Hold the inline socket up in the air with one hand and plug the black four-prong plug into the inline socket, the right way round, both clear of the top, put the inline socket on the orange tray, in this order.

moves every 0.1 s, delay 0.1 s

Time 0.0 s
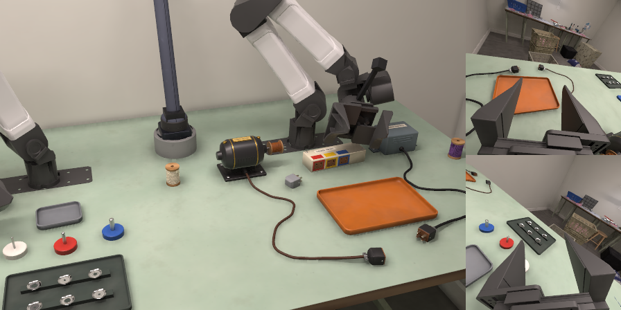C531 R400623422577513437455441433075 L567621476495523403401487502075

hold
R507500498497493505500 L508491491505506497500
R518500496494482514500 L521479478512516491500
R527500494489472521500 L531470463517525485500
R531501493486467525500 L533472452518529482500
R533503493484466526500 L526484446518531483500
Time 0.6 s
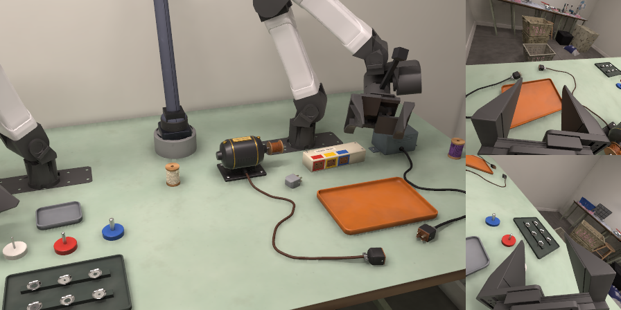C531 R407623421586521453479431430075 L574613468480536409402496520075

R533504493482465525500 L518494443518533483500
R534505492480465524500 L510503442516534483500
R534506491478466524500 L502510441515535483500
R535507490476466522500 L493518443514535484500
R535507489475467521500 L485525445512536484500
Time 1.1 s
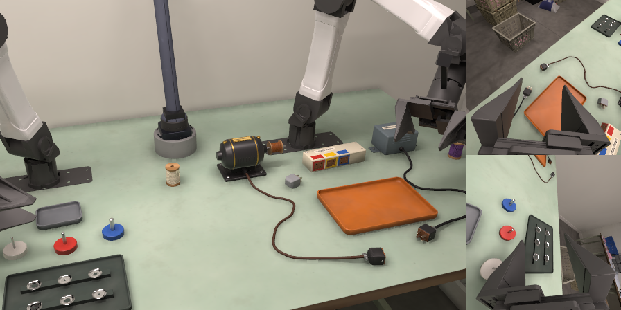C531 R421626418589545490537418455075 L580612444455563437424510564075

R538506487474467519500 L478534451511536485500
R541507485473467518500 L471541455510537485500
R546507484471467516500 L468546463510535487500
R550507484471468515500 L468548471509532489500
R555506486470469513500 L473545481507526492500
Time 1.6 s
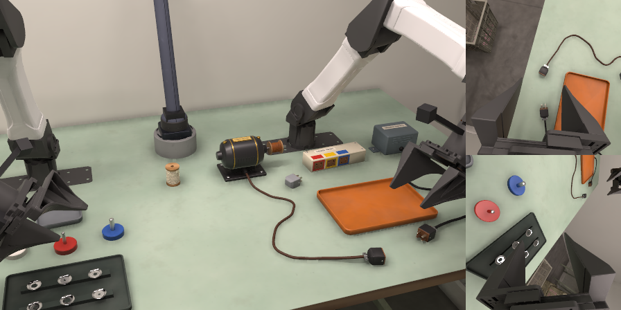C531 R441628412572569508567428520075 L569628424447582477473509596075

R560503487469469511500 L478540487505521494500
R567500490468469509500 L484530492504514496500
R574499492467470506500 L492519496
R583497498466470504500 L497510499502504499500
R590496505465470502500
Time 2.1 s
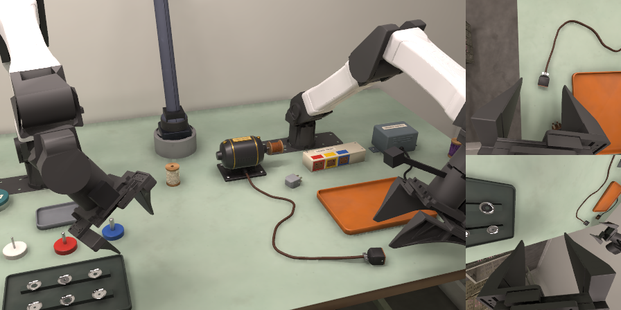C531 R466629409561579503555455570075 L563638420449585491492506599075

R590496513467473499500
R584497520470476497500
R571500523476481496500
R558502521481485496500
R540502515487490497500
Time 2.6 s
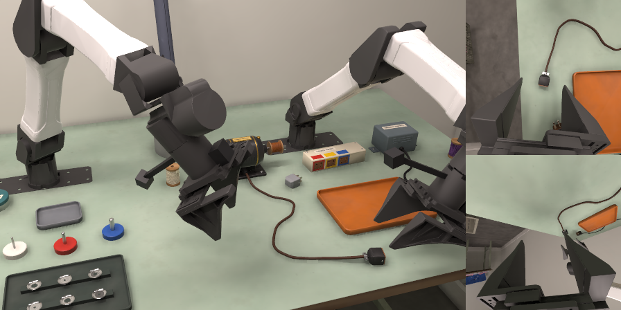C531 R502628417564576490522494597075 L563638420449586491493506600075

R522502508
R510502503
hold
R503504499499499500500
hold
R503504499
hold
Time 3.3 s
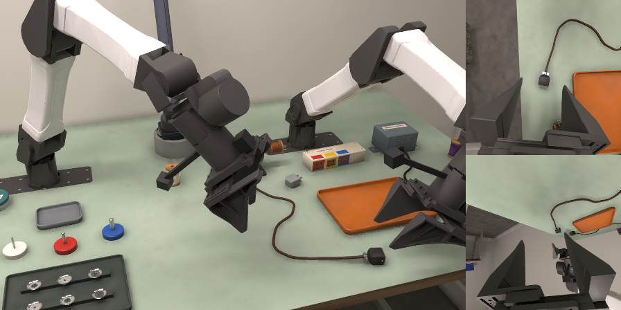C531 R508628419566574489518500598075 L563638420449586491493506600075

hold
L498516501504501499500
L497527501507502499500
L496533500508502499500
L495533499507503499500
L496527498505502500500
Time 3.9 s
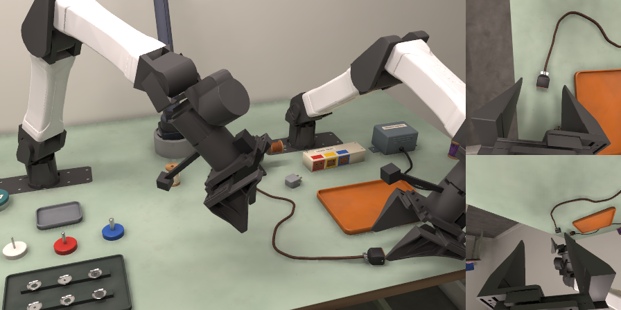C531 R507628419566574488518500598075 L562647420449586499495499600075

L497521497504502500500
L499514497
L499509498
L499506500
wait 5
L500500502500500500460
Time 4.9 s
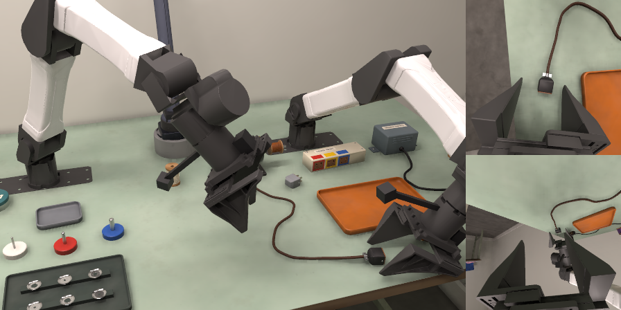C531 R507628419566574488518500598075 L561651419449586501496496600075

L501495504498500500460
L500495504498500500460
L500495502498500500460
L501495499498500500467
L501494499
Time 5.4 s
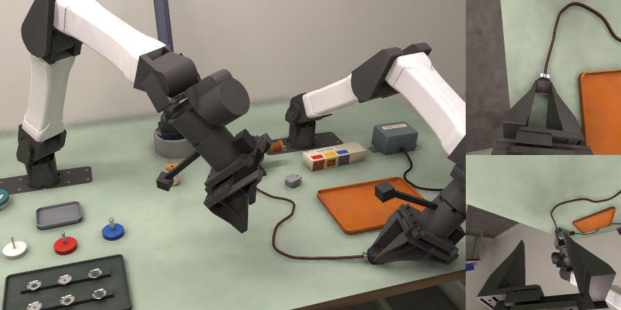C531 R507628419566574488518500598075 L561651421449586501496496600024

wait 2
L492481499497501499500
L481471500496501499500
L469475503497504499500
L459489505500506500500
L459506506502507502500
L467517507503506502500
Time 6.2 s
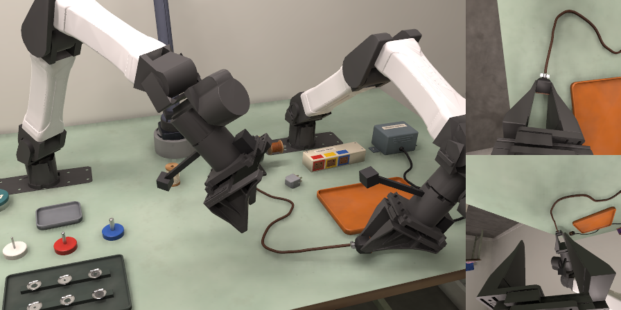C531 R507628419566574488518500598075 L553645422450586502500498600024

L479518506502504502500
L487516504
L492511502
hold
L499509503502500499500
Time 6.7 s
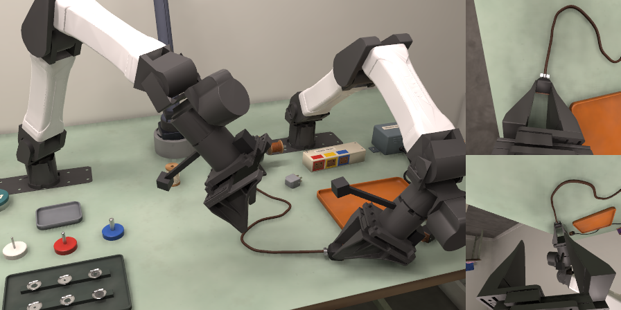C531 R507628419566574488518500598075 L544651423447585506506496600024

hold
L500500500500500500500
hold
hold
hold
L500501500500500500526
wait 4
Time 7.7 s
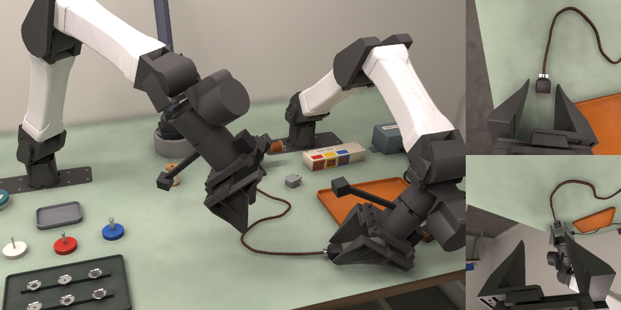C531 R508628419566574488518500598075 L544651423447584506506496600050

hold
R513506498 L505483500500497498525
R525508497 L512466500498493497500
R534508497 L524450501496487496500
R535507499 L538443501494482496500
R535508502 L548448506495479497500
R535510503 L552460512498477498500
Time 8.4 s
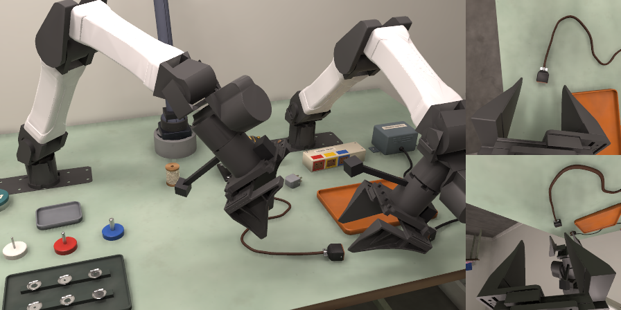C531 R517630418566574488517500599075 L550639423449586497493499600075

R534514504 L554473516499476499500
R533516505 L555483519500476500500
R533517507 L556494523501476500500
R531517508 L555504524501476501500
R528517509 L547514523502479501500
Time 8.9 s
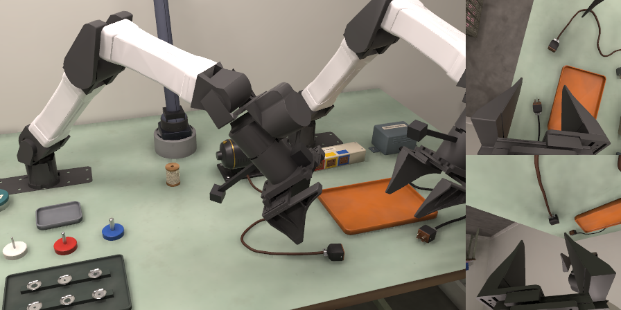C531 R531633420567574488517500599075 L574629429455587480460500592075

R524516509 L538520520502483501500
R518514508 L527521516501488501500
R513512506 L517519511
R508510504 L509513507500496500500
hold
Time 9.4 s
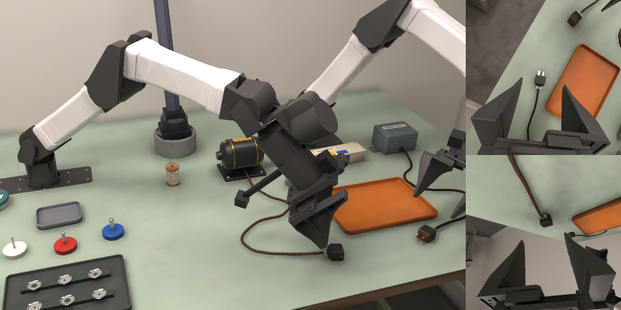C531 R541638423567574488517500599075 L590638437460587472440498580075

L500505502501499501500
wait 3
L500502501
hold
hold
R505511502502496501500 L498514498500500502472
R509518503502491502500 L496526495499500503500
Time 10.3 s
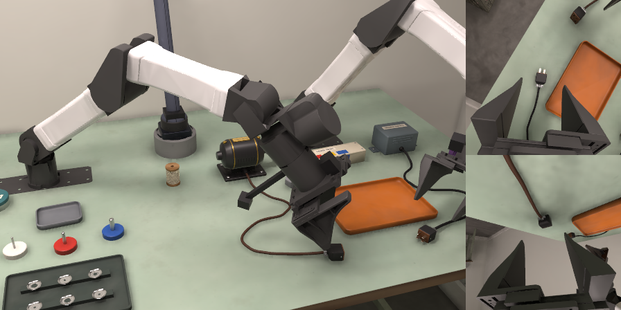C531 R542639423567574489516500599075 L590639438460587472440498580073

R512525504502488501500 L494534494
R511529503502488501500 L491535495500500504500
R509527503502491501500 L490529496500500504500
R507523500 L490523497501500504500
R503516499 L492515498
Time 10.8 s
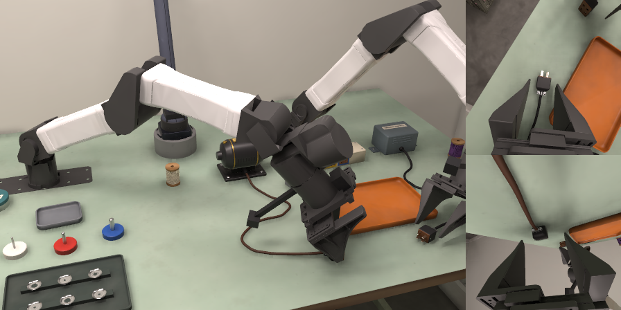C531 R546647424568574500502498600075 L588650436458586471440498580047

R500511499501499501500
hold
hold
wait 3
R498500496500499499460 L501502500500500502460
R497494494499499497460 L504500500499500501460
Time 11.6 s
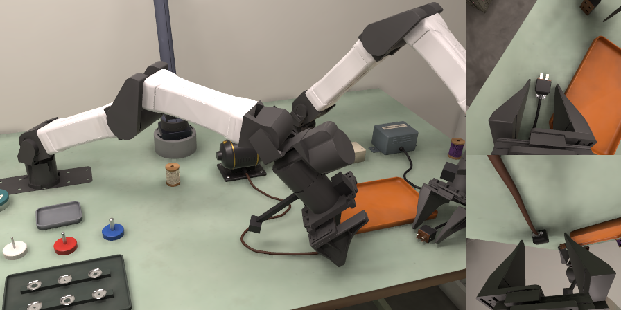C531 R547648424568573500502498600075 L588652436457586471440497580044

R496493495499499497460 L504499499499500500467
R497492497499500498460
R500488498499500497474
hold
hold
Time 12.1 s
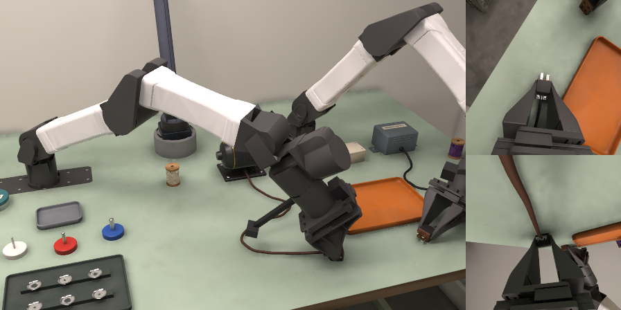C531 R546649423569573500501498600024 L588651436457586471440497580024

hold
R509467503506504491500 L496473506493506501500
R516448508513508485500 L488447512486512501500
R525440513519510480500 L482433515478517500500
R530444514522510477500 L480432513472520498500
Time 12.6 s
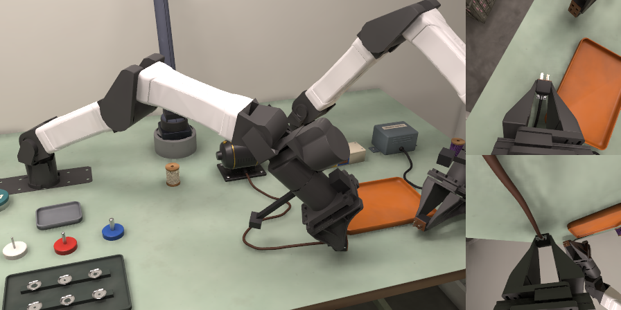C531 R549642425574567503507488599024 L586644438453582469447502585024

R530453515525508477500 L479443512470520497500
R528460517526506478500 L479453513471520498500
R524462518528504479500 L480461513471519497500
R521461519529502480500 L481465512470518496500
R516459521530498481500 L482467512469516495500
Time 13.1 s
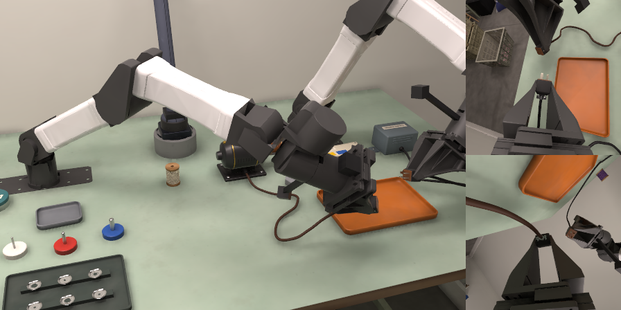C531 R561628432591539514509450586024 L578623443445568452474541588024

R511458522530495482500 L483469511468515494500
R504461524529492483500 L484471510467514493500
R497467525529489486500 L484473509467513492500
R489474527530486489500 L484475508467511491500
R483479527529483492500 L485477508467510491500
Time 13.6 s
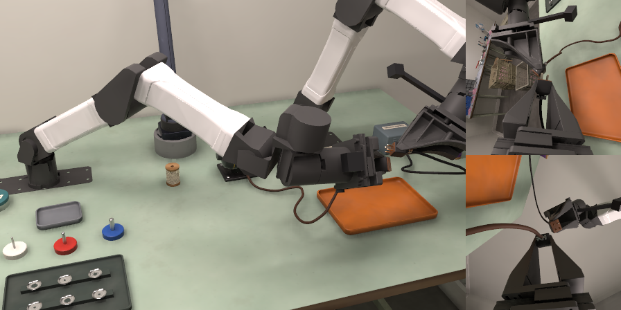C531 R564611443594503534484416552024 L571612447438547437500581559024

R477487529528480495500 L485480507466509490500
R472496529526478498500 L486482507467507489500
R469506527522477502500 L486485507469506490500
R470512524518478504500 L486486506472505491500
R475515520513481505500 L488489505477503493500
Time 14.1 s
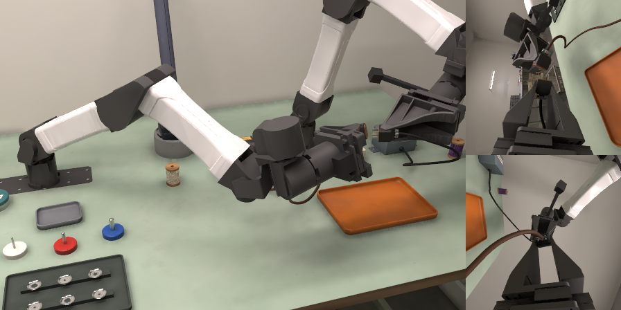C531 R554605454581483555469406515024 L565607450436528429517596523024

R481515514509486505500 L489492505482502495500
R488514508505491504500 L492493503487501496500
R494511504
hold
hold
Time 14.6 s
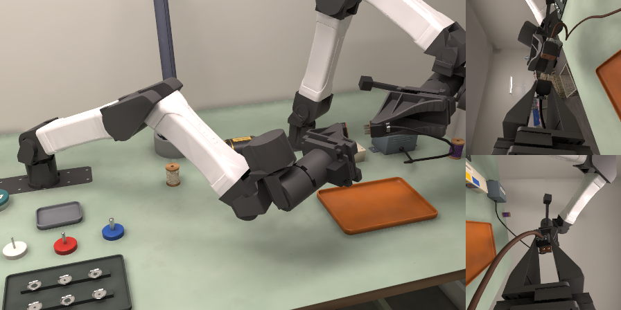C531 R549607458573480565472404502024 L562606451436520426523597506024

R499508501501499502500
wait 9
R501500499502500501500 L496493499495501499500
R503492496503502500500 L493492499494502499500
R505485495504504499500 L491491499493503499500
R506479493503505498500 L490490498492503499500
R505475493503505497500 L490490498493503499500
R503473494 L491490499493502499500
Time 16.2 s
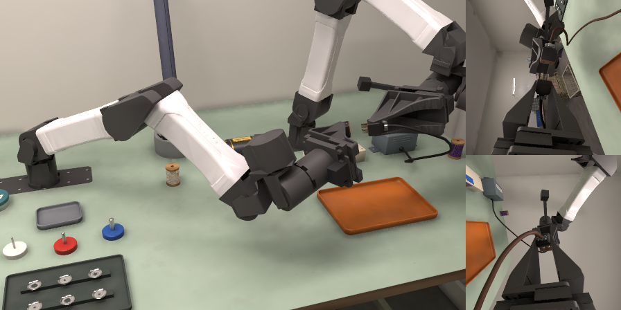C531 R550605456575478562472404499024 L560604451434518427524597502024

R501475496501502497500
hold
hold
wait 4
R500482498500501497500 L496493499497501501500
R500483498501502497500 L495493499498502502500
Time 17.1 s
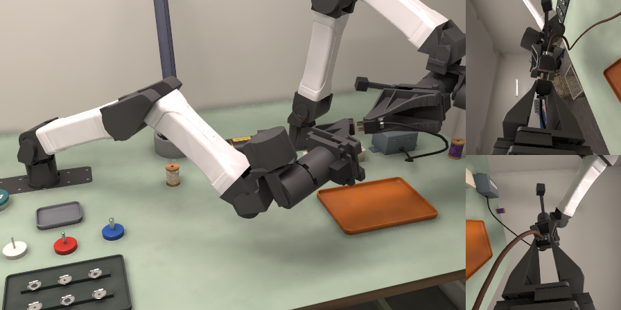C531 R551603455577476560472404498024 L559604451433516427525597499024

R500486497501502498500 L494493499499502502500
R500488497501502498500 L495494498499501502500
R500489498 L496494497499501502500
hold
hold
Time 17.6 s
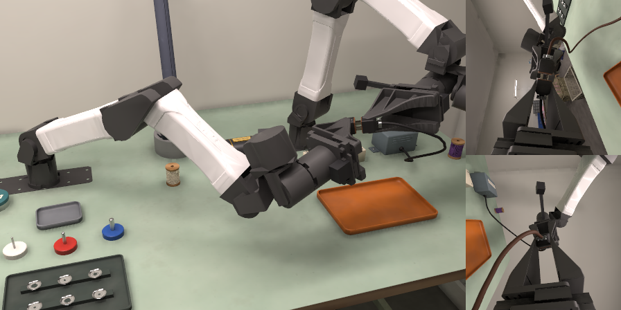C531 R551603455577476559472404497024 L558603451432516428522597500024

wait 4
R502490495502503499500 L496496500499501501500
R506491492504505499500 L493497502501502501500
R510487486506509499500 L489499504503503502500
R515482479508513498500 L483500506506504504500
R520478472511518498500 L478502508510505506500
R524474464513523497500 L472503511513507507500
R528470455516527497500 L466504514515508509500
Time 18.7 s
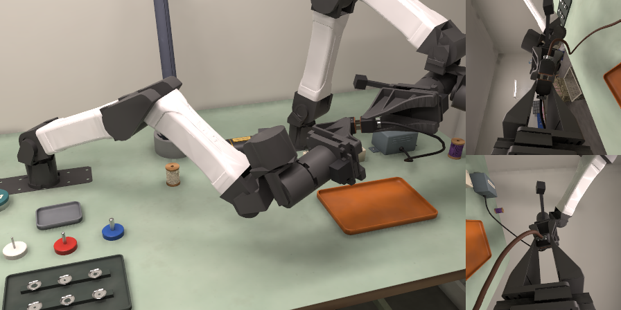C531 R552602454578475558472404497024 L557603451432516429522598502024

R531467447518532497500 L461506517518509510500
R534463440520536496500 L457506519520510511500
R536461433522539496500 L454507522521511512500
R537460431522540496500 L453507523521512511500
R536460431 L454506522
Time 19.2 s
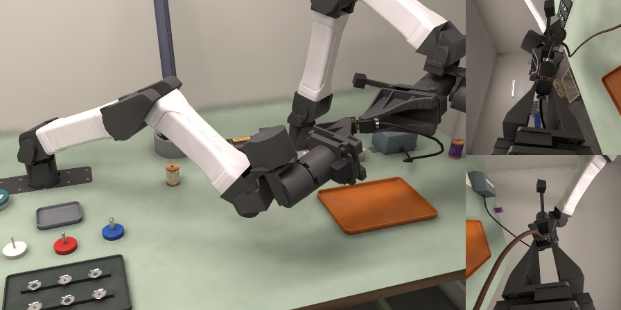C531 R552602454579475556473404496024 L556603451431517430519598504024

R532463440519535496500 L460505519518510510500
R528468450516530496500 L467504516515508508500
R524472459514525496500 L473503513511506506500
R520476467511520497500 L478502510508505504500
R516480475509516497500 L484501507505504503500
R512485482506511498500 L489500504502503501500
R507489490504507498500 L494498502499502499500
R502494496501502499500 L500496499497501498500
R497499502499498500500 L504495497494500496500
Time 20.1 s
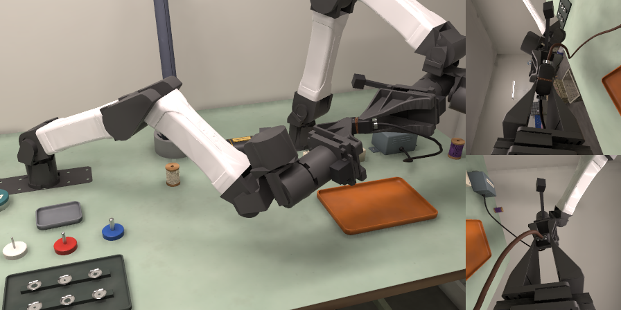C531 R552603454578475558473404496024 L556603451431517430521598503024

R493502507498495500500 L508494495492499495500
R493503507497495500500 L509493495
R493502505498496500500 L507493495
R497500501500498500500 L503494497495500497500
R500497498501501500500 L500495498497501499500
R501496498501501500500 L500495498
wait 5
L501496498497500499521
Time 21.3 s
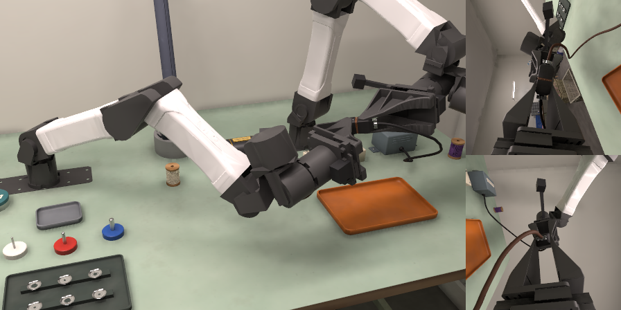C531 R552603455578475558472404497024 L556603451431517430522598502024

hold
hold
hold
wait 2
L511493506497496497500
L530489522499487494500
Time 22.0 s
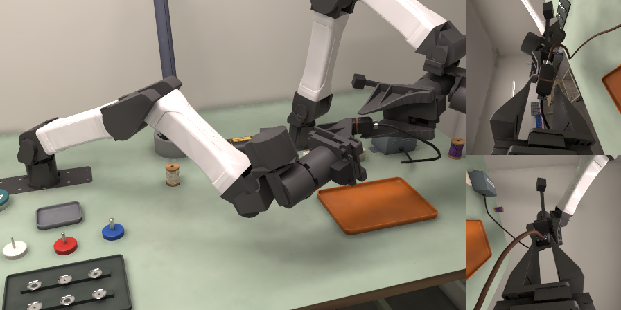C531 R552603455578476558473404496024 L556603451431517429522598502045

L546484536500480490500
L551480544502475488500
L542478542503477489500
L531480536503480491500
L521484526502485494500
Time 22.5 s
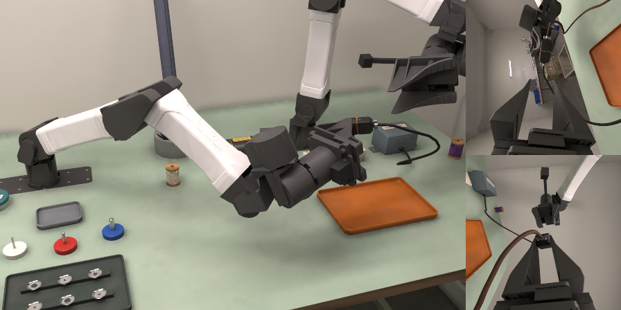C531 R552603455578476558473404496024 L574597466457525413530594513045

L511491515501491496500
L504495507
hold
hold
R524496501494511499500
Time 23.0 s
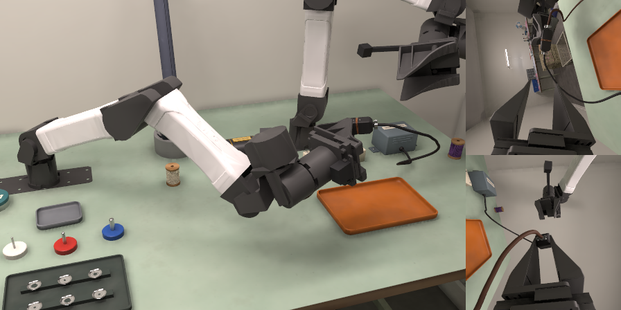C531 R552603455578476558473404496024 L578594471467527410532593517045

R548498504486520499500
R559501506478526501500 L500498502
R554502511472524502500
R542508512468520506500 L500498501501500498500
R530512511467516508500 L500498501
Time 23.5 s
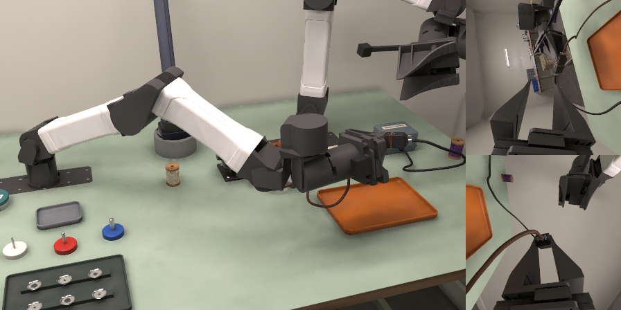C531 R571611457592493538482405527024 L578594471467527410532593517045

R518513509466513510500
R510512508465510510500
R502510506465506511500
R496509506465502512500
R490508506466499513500
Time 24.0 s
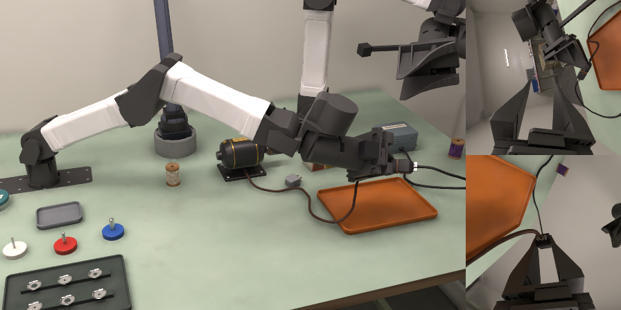C531 R576627461594529519508429570024 L577594471467528410532593517045

R485508505466497514500
R480506504467494514500
R477505504468492515500
R477501503471491514500
R479495502475491512500
